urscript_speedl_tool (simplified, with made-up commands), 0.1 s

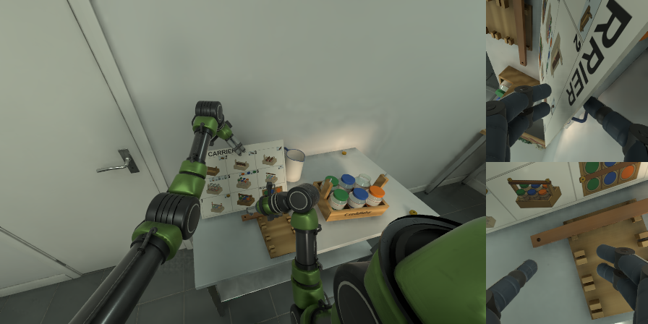R 75 602 390, -11 92 37, 99 9 6, 65, tips 0 -42 146, 12 40 147, -12 40 147. L -20 471 625, 55 84 1, -41 25 88, 35, tips 0 27 146, 12 -25 146, -12 -26 147. Base. Head -20 41. Camera 723, 0 66 75, 100 0 0

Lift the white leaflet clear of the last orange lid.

right: speedl(in_tool([0.000, 0.000, 0.000, 0.00, 0.00, 0.00]), a=5)
right: rq_move(122)
right: set_thumb([0.000, 0.000, 0.000])
right: set_index([0.000, 0.000, 0.000])
right: set_middle([0.000, 0.000, 0.000])
left: speedl(in_tool([0.000, 0.000, 0.000, 0.00, 0.00, 0.00]), a=5)
left: rq_move(204)
left: set_thumb([0.000, -0.010, 0.000])
left: set_index([0.000, 0.000, 0.000])
left: set_middle([0.000, 0.010, 0.000])
set_base([0.000, 0.000, 0.00])
set_head([0.00, 0.00])
